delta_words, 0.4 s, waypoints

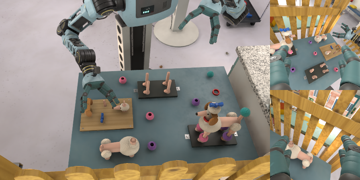R -137 725 433, 32 25 -91, -85 -35 -39, 112, tips 19 -66 131, 19 66 131, -19 66 131, -19 -66 131. L 239 554 651, -43 58 -69, -90 -23 37, 112, tips 19 66 131, 19 -66 131, -19 -66 131, -19 66 131. Base. Camera 981, 0 82 57, 100 0 0

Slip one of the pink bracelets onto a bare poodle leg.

R left 28 down 86 away 59 tipaway 34 cw 4 tipright 6t500500500i500500500m500500500r500500500 L right 0 tipaway 0 B500500500
